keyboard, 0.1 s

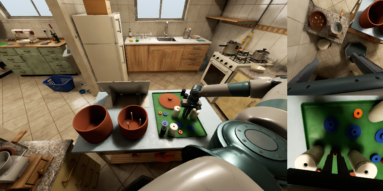R 345 665 471, 0 100 0, -99 0 14, 14. L -575 189 -60, 0 100 0, 86 0 51, 128. Base. Head -31 43. Camera 690, 0 68 73, 100 0 0

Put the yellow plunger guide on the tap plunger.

R> r12 w1 x14
